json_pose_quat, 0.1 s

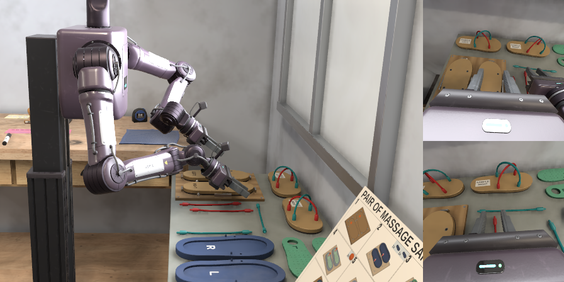R 524 -100 73, 82 -1 -57, -2 -100 0, 32. L 453 59 165, 80 0 -61, 0 -100 0, 44. Base. Camera 278 -1625 657, 8 96 -26, 100 -8 4
{"right": {"position": [0.524, -0.100, 0.073], "rotation": [0.004, 0.887, -0.007, 0.462], "gripper": 0.032}, "left": {"position": [0.453, 0.059, 0.165], "rotation": [0.002, -0.896, 0.000, -0.444], "gripper": 0.044}, "base": [0.000, 0.000, 0.000]}

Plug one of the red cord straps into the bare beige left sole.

{"right": {"position": [0.524, -0.100, 0.055]}, "left": {"position": [0.453, 0.058, 0.147], "rotation": [0.003, -0.896, 0.000, -0.444]}}
